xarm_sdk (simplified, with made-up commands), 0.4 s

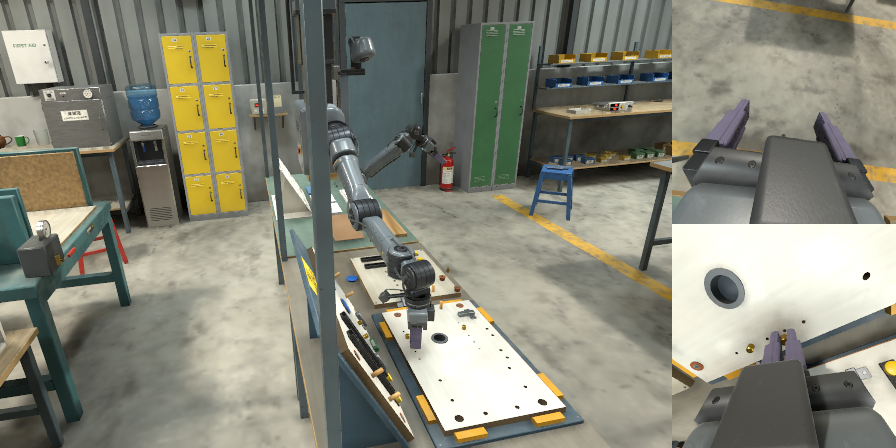R 129 -884 57, -1 0 -100, -26 -96 0, 10. L 640 277 262, 69 7 -72, 2 -100 -7, 94. Base. Camera -220 -1851 821, 14 92 -37, 99 -16 -4
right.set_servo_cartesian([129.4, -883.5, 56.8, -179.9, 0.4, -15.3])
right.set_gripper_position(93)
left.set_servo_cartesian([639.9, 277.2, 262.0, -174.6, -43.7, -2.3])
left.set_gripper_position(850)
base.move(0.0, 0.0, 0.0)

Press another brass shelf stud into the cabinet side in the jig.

right.set_servo_cartesian([130.7, -884.9, 51.3, -180.0, -0.3, -15.3])
right.set_gripper_position(0)
